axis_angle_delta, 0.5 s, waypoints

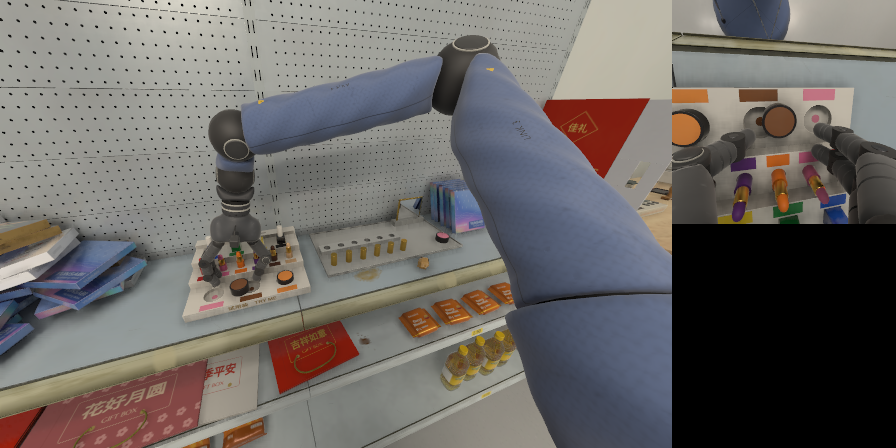R 655 74 56, -3 18 -98, 6 98 18, 74, tips 0 -49 177, 15 48 178, -15 48 178. Base. Head -18 28. Camera 142 -32 450, 84 -27 -47, -31 -95 0

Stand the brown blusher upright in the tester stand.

position: 0.1 0.1 0.0; rotation: -0.98 -0.21 0.00 8.0; gripper: 7.2; thumb: 0.0 0.1 0.0; index: 0.0 0.0 0.0; middle: 0.0 -0.2 0.1
base: 0.0 0.0 0.0
